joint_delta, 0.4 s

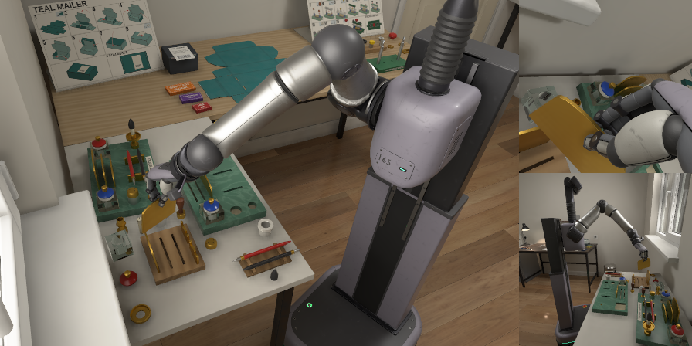R joints 136 -15 -25 104 -26 -23 99, 511 -331 185, 10 -4 -99, 18 -98 6, 0, tips 13 35 104, 19 45 105, 5 45 105, -8 36 46. Torso joints 749. Base. Camera 880 254 854, -58 -49 -65, -68 73 6

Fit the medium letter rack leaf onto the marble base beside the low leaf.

R571637489591382626314500t505539472i496479488m499480486r500500500 B500500500
